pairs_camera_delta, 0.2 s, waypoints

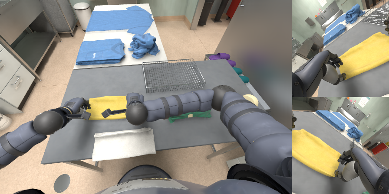R -72 52 617, -8 46 89, -11 -89 45, 28, tips 15 25 124, 21 68 125, 4 68 125, -12 69 122, -27 71 109. L -287 71 602, 5 44 89, 11 89 -45, 28, tips 15 -25 124, 21 -68 125, 4 -68 125, -13 -69 122, -28 -71 109. Base. Head -6 54. Camera 1441, 0 -58 -81

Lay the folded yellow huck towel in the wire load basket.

R: position x=-2 y=+5 z=+4 rotation rx=-0.2 ry=+0.0 rz=-0.1 grip=+23 thumb thumb_x=+0 thumb_y=-12 thumb_z=+0 index index_x=+0 index_y=+13 index_z=+0 middle middle_x=+0 middle_y=+13 middle_z=+0 ring ring_x=+0 ring_y=+13 ring_z=+0 little little_x=+0 little_y=+10 little_z=+0 | L: position x=+0 y=+3 z=+6 rotation rx=-0.2 ry=+0.0 rz=+0.0 grip=+23 thumb thumb_x=+0 thumb_y=+12 thumb_z=+0 index index_x=+0 index_y=-12 index_z=+0 middle middle_x=+0 middle_y=-13 middle_z=+0 ring ring_x=+0 ring_y=-12 ring_z=+0 little little_x=+1 little_y=-10 little_z=+0 | base forward=+0 left=+0 turn_left=+0.0 | head pan=-0.2 tilt=+0.0
